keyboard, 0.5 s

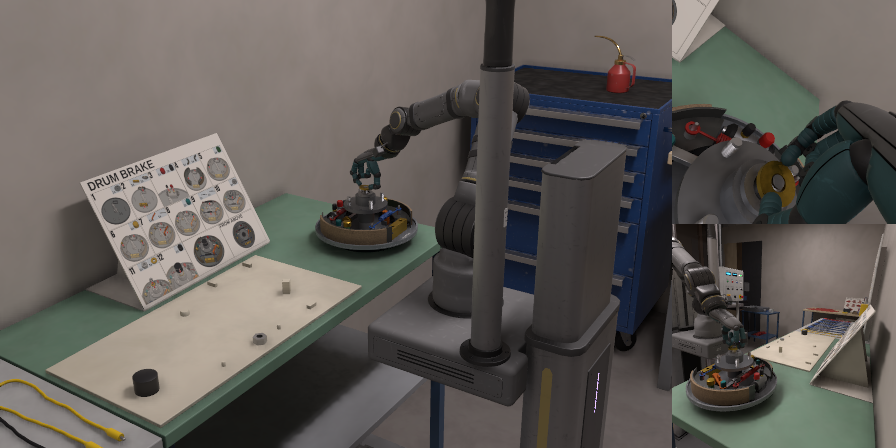R 46 694 1895, -10 99 -4, -68 -3 74, 16, tips 12 17 91, 14 54 92, 5 37 55. Base. Camera 1689, -1 38 92, 100 3 0

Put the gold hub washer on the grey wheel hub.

> f8 x15
